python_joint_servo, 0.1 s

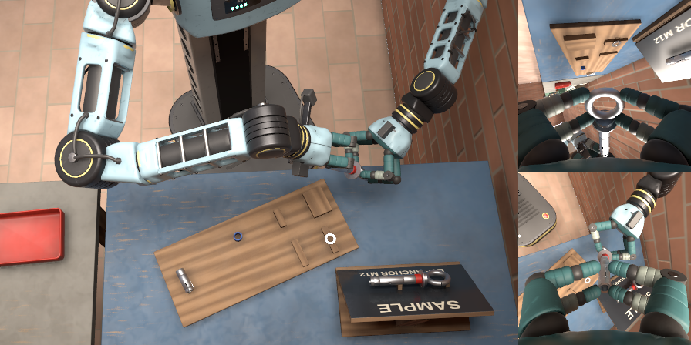R joints 64 40 -59 118 -97 77 -160, 423 -9 243, 10 56 -82, 60 62 50, 8, tips 19 -12 109, 19 12 108, -19 12 109, -19 -13 109. L joints 30 54 -54 113 96 -33 -153, 451 39 135, 27 -86 -44, 96 18 24, 33, tips 19 25 110, 19 -24 110, -19 -21 110, -19 21 109. Torso joints 700. Base. Camera 708 -297 1228, -30 15 -94, 44 90 0
right.servo_j([1.110, 0.697, -1.026, 2.065, -1.688, 1.336, -2.793])
right.gripper.move(0.008)
right.move_thumb(0.019, -0.012, 0.109)
right.move_index(0.019, 0.012, 0.108)
right.move_middle(-0.019, 0.012, 0.109)
right.move_ring(-0.019, -0.013, 0.109)
left.servo_j([0.524, 0.934, -0.936, 1.974, 1.682, -0.569, -2.670])
left.gripper.move(0.033)
left.move_thumb(0.019, 0.025, 0.110)
left.move_index(0.019, -0.024, 0.110)
left.move_middle(-0.019, -0.021, 0.110)
left.move_ring(-0.019, 0.021, 0.109)
torso.move(0.700)
base.move(0.000, 0.000, 0.000)

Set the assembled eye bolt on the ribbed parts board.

right.servo_j([1.114, 0.676, -1.019, 2.046, -1.694, 1.350, -2.497])
right.gripper.move(0.002)
right.move_thumb(0.019, -0.009, 0.107)
right.move_index(0.019, 0.008, 0.106)
right.move_middle(-0.019, 0.008, 0.106)
right.move_ring(-0.019, -0.008, 0.106)
left.servo_j([0.524, 0.935, -0.935, 1.975, 1.684, -0.570, -2.669])
left.gripper.move(0.017)
left.move_thumb(0.019, 0.013, 0.105)
left.move_index(0.021, -0.005, 0.098)
left.move_middle(-0.016, -0.009, 0.104)
left.move_ring(-0.017, 0.006, 0.096)
